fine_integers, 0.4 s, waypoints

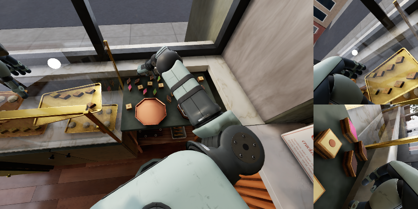R 685 -253 41, 33 -20 -92, 53 85 1, 21, tips 13 16 104, 13 63 105, 5 37 63, -9 34 56. L 471 166 393, 0 0 -100, -100 0 0, 81, tips 13 10 103, 18 -89 104, 3 -89 105, -11 -90 102. Base. Head -30 58. Camera 115 -35 615, 46 -26 -85, -50 -87 0
68550,-25275,4129,7605,26469,-1441,2104,1281,1601,10418,1293,6267,10503,521,3661,6276,-860,3391,5599,47121,16620,39266,22209,-22210,-39,8060,1261,1027,10332,1775,-8898,10428,331,-8947,10526,-1056,-9014,10208,0,0,0,-5222,10138

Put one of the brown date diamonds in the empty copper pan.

68261,-23141,5915,11880,26289,-1481,2091,1297,1593,10415,1290,6286,10505,478,3666,6261,-860,3314,5548,47080,16658,39276,22210,-22212,-37,8060,1259,1027,10332,1776,-8897,10428,330,-8946,10526,-1057,-9014,10208,7,11,-1,-5222,10132
